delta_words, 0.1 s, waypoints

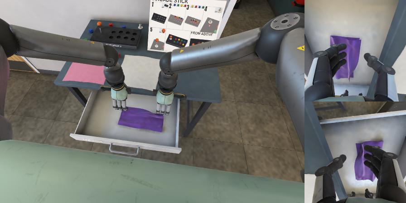R 59 669 359, -1 100 1, -15 0 -99, 45, tips 0 -33 145, 23 30 146, 0 30 146, -23 30 146. L -152 674 384, 0 100 -1, 15 1 99, 44, tips 0 32 145, 23 -30 147, 0 -30 147, -23 -31 147. Base. Head 8 60. Camera 1475, 0 87 50, 100 0 0

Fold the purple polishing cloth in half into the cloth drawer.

R left 1 down 4 near 2 tipnear 1 close 1t500500499i500499500m500500500r500499500 L down 1 tipnear 1 open 1t500501500i500500500m500499499r500500500 B500500500 E500499
